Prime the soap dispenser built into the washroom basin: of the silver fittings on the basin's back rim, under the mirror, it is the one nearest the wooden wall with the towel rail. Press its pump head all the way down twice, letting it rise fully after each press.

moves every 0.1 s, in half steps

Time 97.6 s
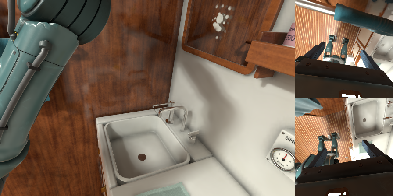C529 R445519367500600500593500537110e477500309 L359532358500600501593500537110e329499293

R500500500500500500460
R509508508503504499460
R525518520505508499460e523520512
R547532535508516498460e537530515
R566544549511524497460
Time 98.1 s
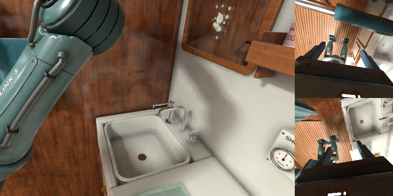C529 R452524372502600504596497529073e482503311 L359532358500600501593500537110e329499293

R577552555514526497460
R578554556514526497460e531528500
R577554558514528497460e524524498
R576552557514528497460e524526503
R578552556516526496460e526528506
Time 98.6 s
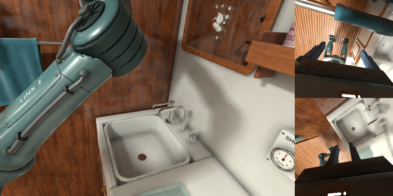C529 R474538388507598516600493503028e490511312 L359532358500600501593500537110e329499293

R578552556516526496500
R578554553514528497500
R577556555514528497500
R577554555515528495500
R578554553515528495500
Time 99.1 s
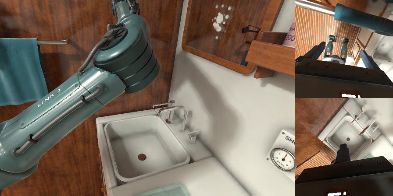C529 R495553402516595526597490476000e496519315 L359532358500600501593500537110e329499293

R578554553516526496500
R578556553515526498500
R579556552514528497500
R579556552515528495500
R578558549516528496500
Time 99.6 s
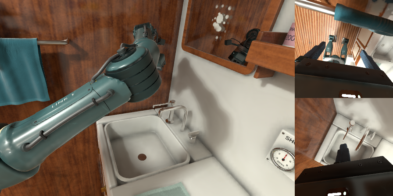C529 R516568416527591533587492451000e498527323 L359532358500600501593500537110e329499293

R576558548516528496500
R576560548515526495500
R577560546515526495500
R571558540515526498500
R559552533513522498500
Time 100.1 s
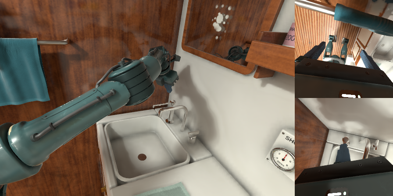C529 R537585427538585536572497431000e496536334 L359532358500600501593500537110e329499292

R546542525511518497500
R532532517508512498500
R520518510505508499500
hold
R499500502
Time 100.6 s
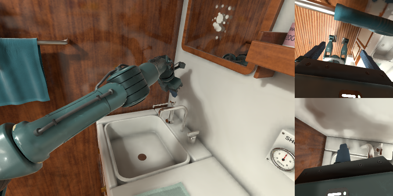C529 R543591430542583537566500425000e494541339 L359532358500600501593500537110e329499293

hold
hold
R501508505
R504518509
R503526511
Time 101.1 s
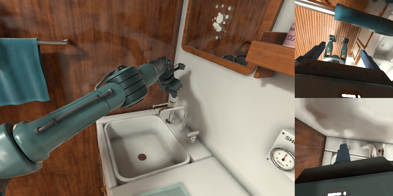C529 R543593432542583537566500425000e493542341 L359532358500600501593500537110e329499293

R502528508
R501530503
R500532500
R500534500
R500540500
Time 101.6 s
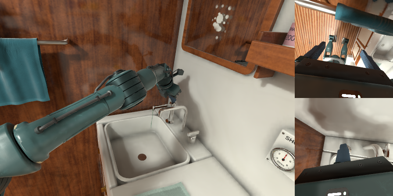C529 R543600432543582538566500425000e492545343 L358532357500600501593499537110e329499293

R500546500
R500550500
R500552500
hold
hold
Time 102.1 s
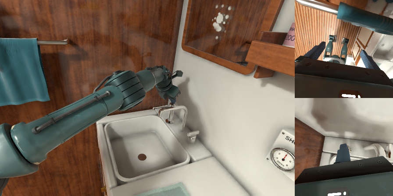C529 R543601432545581539566500425000e493546343 L358532357500600501593499537110e329499292

hold
R500530500
R500506500
R500484500
R500472500
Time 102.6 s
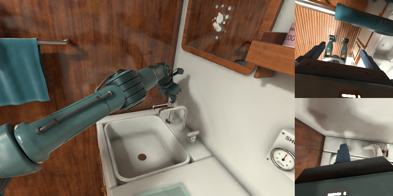C529 R543598432543582537566500425000e493545342 L359532358500600501593500537110e329499293

R500476500
R500480500
R500496500
R500512500
R502526501
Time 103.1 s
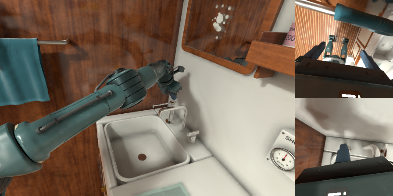C529 R543596432542583537566500425000e492544342 L359532358500600501593500537110e329499293

R500534500
R500538500
R500544500
R501550498
R501552498
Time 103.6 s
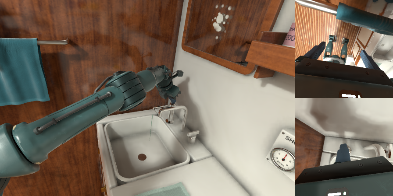C529 R543601433544581539566500425000e493546343 L358532357500600501593499537110e329499293

R501552498
hold
hold
hold
R501530498
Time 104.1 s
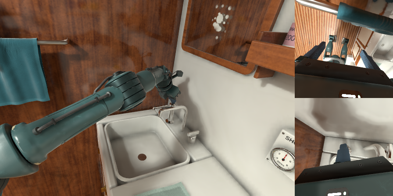C529 R543601433544581539566500425000e493547343 L358532357500600501593499537110e329499293

R500506500
R500478500e495486501
R497458498498500503540e494478499
R484444493499500502540
R466428487499500502540
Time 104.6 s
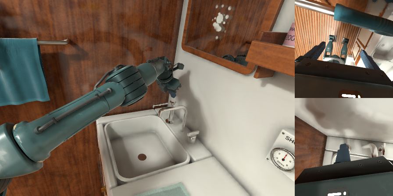C529 R541590432542583537566500425000e492542341 L359532358500600501593500537110e329499293

R450426479500500500540
R435432475500500500540
R426440472500500500540
R422446470499500502540
R429458471499500502540e499460467
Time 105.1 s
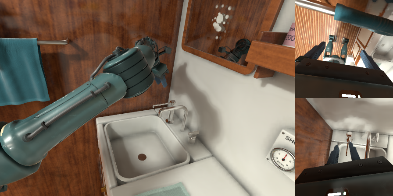C529 R523573425542583537566500425036e495529330 L359532358500600501593500537110e329499293

R438468475500500500540e495462474
R451478480500500500540
R464484486499500502540
R484494493499500502540
R494500499500500500540
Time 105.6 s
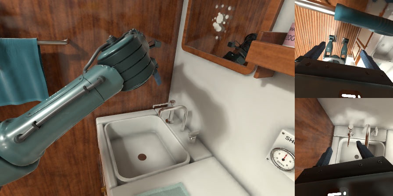C529 R513569420542583537566500425081e494523325 L359532358500600501593500537110e329499293

R500502500500500500533
hold
hold
hold
hold
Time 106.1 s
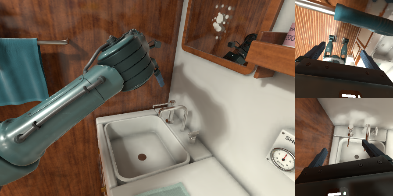C529 R513569420542583537566500425110e494523325 L359532358500600501593500537110e329499293

hold
hold
hold
hold
hold
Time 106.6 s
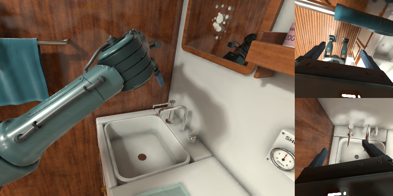C529 R513569420542583537566500425110e494523325 L359532358500600501593500537110e329499293

hold
hold
hold
hold
hold
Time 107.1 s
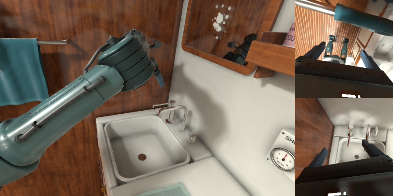C529 R513569420542583537566500425110e494523325 L359532358500600501593500537110e329499293

done
